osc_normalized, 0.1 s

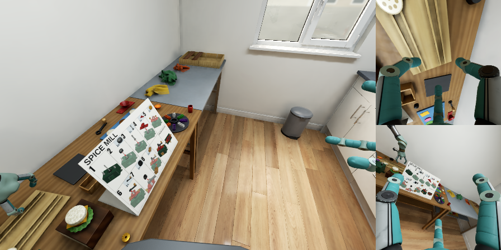R 362 -289 462, 44 90 -7, 90 -43 9, 142, tips 0 -82 147, 71 41 147, -71 41 147. L 335 612 122, 19 26 -95, -22 95 22, 78, tips 0 47 147, 41 -24 146, -41 -24 146. Base. Camera 110 7 663, 77 6 -63, 7 -100 0

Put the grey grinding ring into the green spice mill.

[0.000, 0.000, 0.000, 0.000, 0.000, 0.000, -1.00, 0.000, 0.000, 0.000, 0.000, 0.000, 0.000, 0.000, 0.000, 0.000, -0.082, 0.136, -0.020, 0.054, -0.052, 0.103, -0.11, 0.000, 0.000, 0.000, 0.000, 0.000, 0.000, 0.000, 0.000, 0.000, 0.000, 0.000, 0.000]
